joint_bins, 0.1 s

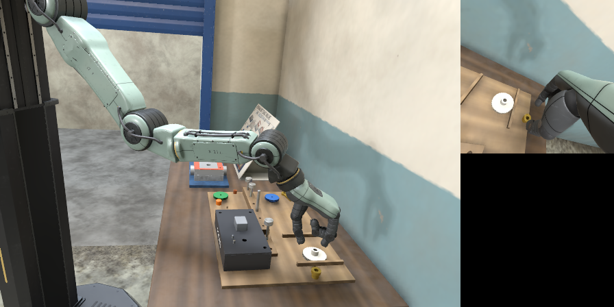R joints 11 38 61 12 -62 -19, 820 -90 911, 3 1 -100, 100 9 3, 22, tips 19 28 149, 20 85 151, 8 53 89, -14 49 80. Torso joints 703. Base. Camera 748 -782 1343, -20 92 -32, 97 23 7

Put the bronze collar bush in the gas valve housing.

129 134 109 130 139 124 46 128 128 128 128 128 128 128 128 128 128 128 128 128 128 128 128
